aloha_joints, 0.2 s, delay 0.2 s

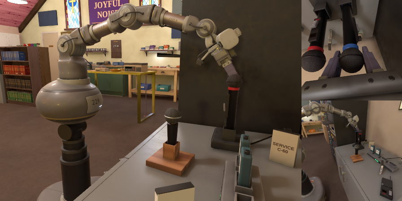R joints 5 65 -2 43 1 39 1, 828 -80 159, 55 -7 -83, 12 99 0, 50. Torso joints 161. Camera 736 -914 233, -28 94 -20, 96 29 1
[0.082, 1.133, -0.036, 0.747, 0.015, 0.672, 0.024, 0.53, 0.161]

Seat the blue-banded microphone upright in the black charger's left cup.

[0.081, 1.152, -0.036, 0.757, 0.015, 0.644, 0.025, 0.43, 0.161]
